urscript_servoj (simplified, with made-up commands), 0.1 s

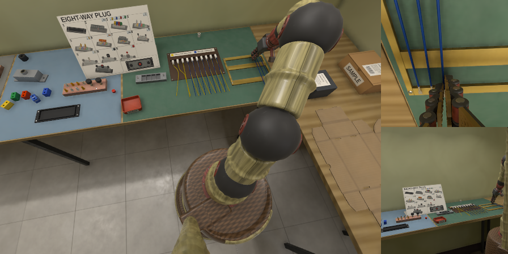R joints 52 15 42 70 30 32 -57, 539 -536 34, 44 -15 -88, 31 95 0, 1. Torso joints 29. Base. Camera 30 156 737, 37 -20 -91, -47 -88 0
servoj([0.9111, 0.2662, 0.7305, 1.2264, 0.5174, 0.5608, -0.9882])
rq_move(253)
set_torso([0.029])
set_base([0.000, 0.000, 0.0000])

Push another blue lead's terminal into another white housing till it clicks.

servoj([0.9091, 0.2345, 0.6869, 1.2352, 0.4664, 0.6203, -0.9272])
rq_move(255)
